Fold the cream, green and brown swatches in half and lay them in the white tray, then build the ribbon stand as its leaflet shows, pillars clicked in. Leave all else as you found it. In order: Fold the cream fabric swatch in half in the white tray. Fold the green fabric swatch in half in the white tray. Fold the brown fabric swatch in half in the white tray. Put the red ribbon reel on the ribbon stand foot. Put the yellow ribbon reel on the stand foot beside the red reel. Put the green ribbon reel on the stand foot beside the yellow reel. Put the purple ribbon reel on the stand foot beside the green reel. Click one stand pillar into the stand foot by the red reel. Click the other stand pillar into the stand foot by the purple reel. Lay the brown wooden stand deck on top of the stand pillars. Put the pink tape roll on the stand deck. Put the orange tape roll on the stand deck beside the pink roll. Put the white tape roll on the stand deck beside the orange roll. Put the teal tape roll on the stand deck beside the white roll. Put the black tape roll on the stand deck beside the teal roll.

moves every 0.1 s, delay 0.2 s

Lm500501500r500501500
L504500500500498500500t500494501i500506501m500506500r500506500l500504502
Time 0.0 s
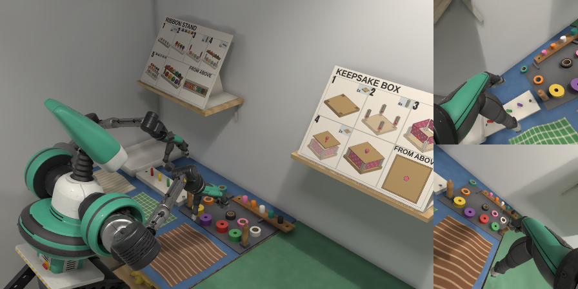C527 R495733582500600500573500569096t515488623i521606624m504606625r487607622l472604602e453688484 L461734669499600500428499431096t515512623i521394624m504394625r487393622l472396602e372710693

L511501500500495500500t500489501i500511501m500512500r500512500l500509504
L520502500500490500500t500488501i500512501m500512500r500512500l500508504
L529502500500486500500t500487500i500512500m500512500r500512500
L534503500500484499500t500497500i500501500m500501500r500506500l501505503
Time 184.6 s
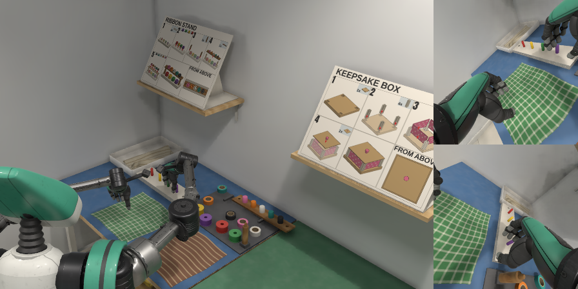C527 R453758658494600507447490584042t515518624i521576625m504575625r487575622l472578609e476718552 L414759628508599512539508408042t515482625i521425625m504425626r487424622l473422609e339720569

R476510491496488497500 L477510484497489504500
R480508492496490498500 L480508487497490503500
R484506493497493499500 L485506489498492502500e494500501
R491503496498496499500 L491504493498495502500
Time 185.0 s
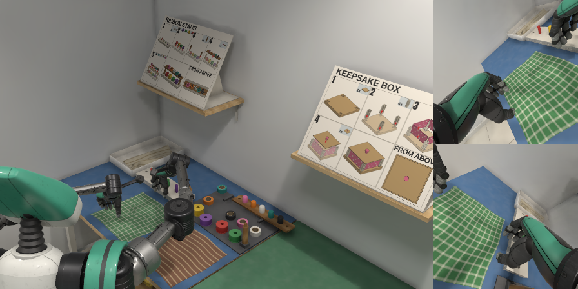C527 R443763654497600501433497574042t515518624i521576625m504575625r487575622l472578609e472719555 L404763621502600509553506415042t515482625i521425625m504425626r487424622l473422609e335722570

L496501497499498501500
hold
hold
hold
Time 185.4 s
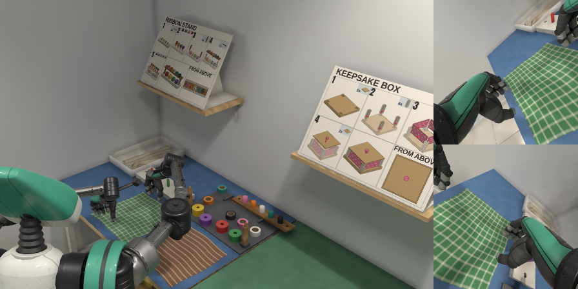C527 R440764653498600498430500571042t515518624i521576625m504575625r487575622l472578609e471719555 L401765619500600507557506418042t515482625i521425625m504425626r487424622l473422609e334722570

B503498502
B509495507
B516492511
B519491513
R500502501 B516492511
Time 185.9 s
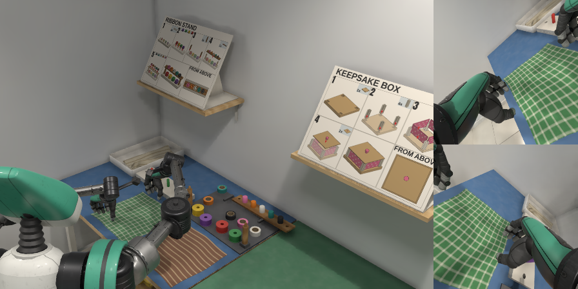C527 R439763655498600499429500570042t515518624i521576625m504575625r487575622l472578609e471719560 L400764621500600507558506419042t515482625i521425625m504425626r487424622l473422609e334722572

B509496506
L499497497
hold
hold
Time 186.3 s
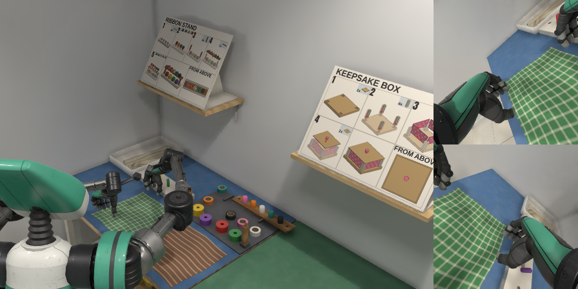C527 R438765663498600498427500569042t515518624i521576625m504575625r487575622l472578609e472720566 L400765628499600506560506420042t515482625i521425625m504425626r487424622l473422609e334722575

hold
hold
hold
hold
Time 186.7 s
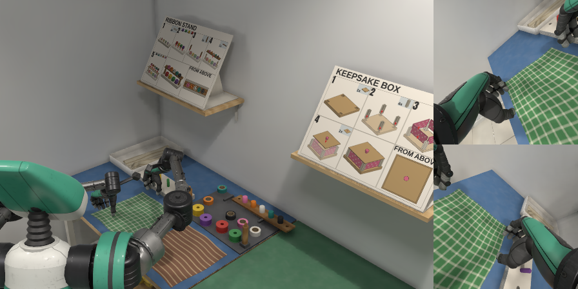C527 R438764662498600498427500569042t515518624i521576625m504575625r487575622l472578609e472720566 L400765627499600507560506420042t515482625i521425625m504425626r487424622l473422609e334722575

hold
hold
hold
R501504499 L500504499
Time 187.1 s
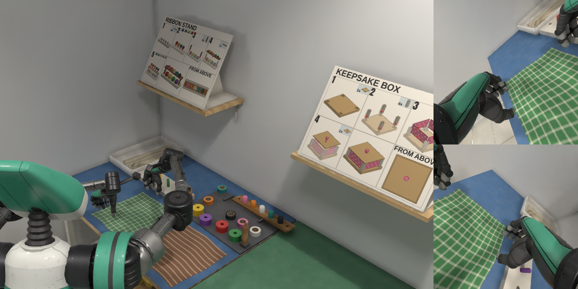C527 R438764662498600498427500569042t515518624i521576625m504575625r487575622l472578609e472719566 L400765627499600507560506420042t515482625i521425625m504425626r487424622l473422609e334722575

R502508499 L501508498
R504514499 L501514498
R505518499 L502518498
R506521499 L502521498
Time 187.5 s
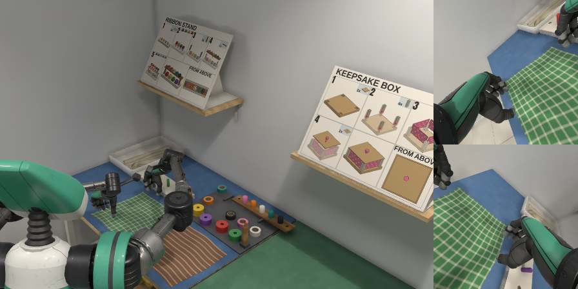C527 R438766662498600498427500569042t515518624i521576625m504575625r487575622l472578609e472721566 L400767627499600507560506420042t515482625i521425625m504425626r487424622l473422609e334724575

R506520499 L502520497
R505517499 L501517497
R503512499 L501512498
R501506499 L501506499
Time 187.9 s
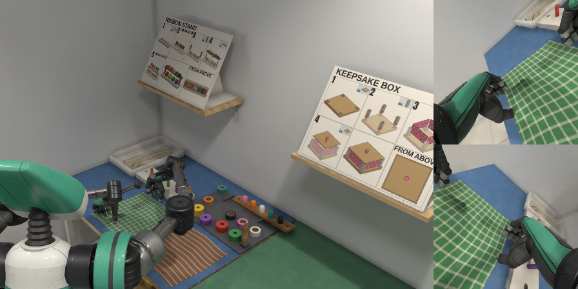C527 R441774662498600498427500569042t515518624i521576625m504575625r487575622l472578609e473725565 L400775626499600507560506420042t515482625i521425625m504425626r487424622l473422609e335728575

hold
hold
hold
R500501500 L499502500
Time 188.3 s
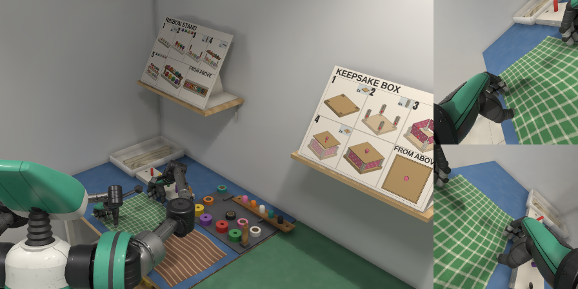C527 R441777661498600498427500569042t515518624i521576625m504575625r487575622l472578609e473726565 L401778626499600507560506420042t515482625i521425625m504425626r487424622l473422609e335729575

R500504500 L499504500
R500507500 L500507500
R500508500 L500508500
R500507500 L500507499
R500505499 L500505499
